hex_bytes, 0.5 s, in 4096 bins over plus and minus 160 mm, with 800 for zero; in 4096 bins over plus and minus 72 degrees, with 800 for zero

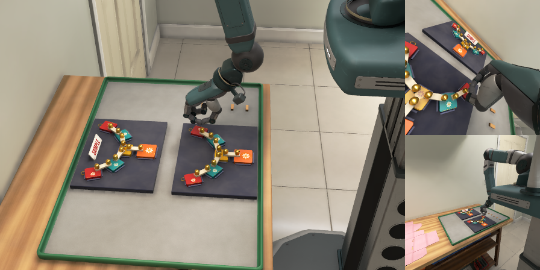R -9 889 1063, 3 100 -1, -98 3 17, 0, tips 17 40 106, 19 51 108, 5 40 64. Base. Camera 945, -1 66 75, 100 1 0

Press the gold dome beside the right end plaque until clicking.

7FF7F68E9800800800FFF800800800800800800800800800800800800
